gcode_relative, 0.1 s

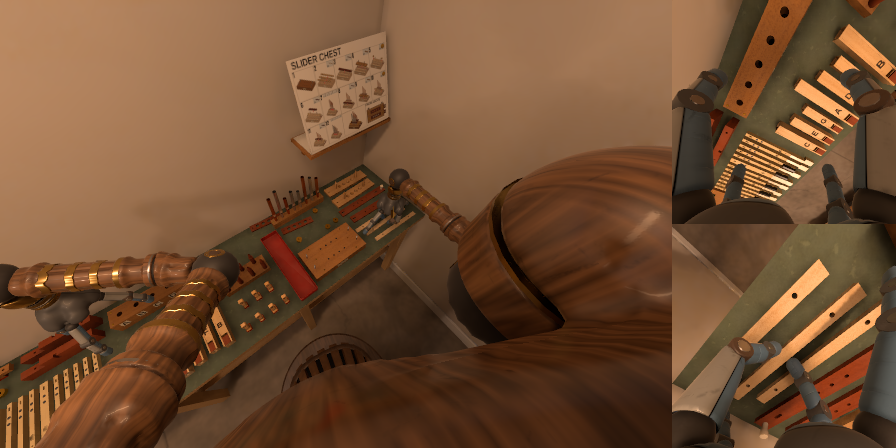R 583 -540 783, 0 0 -100, 98 22 0, 18, tips 0 -19 179, 145 0 158, 0 19 179, -145 0 158. L 536 541 980, 0 0 -100, 0 -100 0, 195, tips 0 110 179, 110 0 179, 0 -110 179, -110 0 179. Base. Head -25 56. Camera 101 -32 1716, 50 -24 -83, -42 -91 0

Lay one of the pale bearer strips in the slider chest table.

T1 G91 G1 X0.0 Y0.0 Z0.0 A0.0 B0.0 C0.0 S9.3
T1 M100 (thumb) 0.0 3.0 0.0
T1 M100 (middle) 0.0 -2.0 0.0
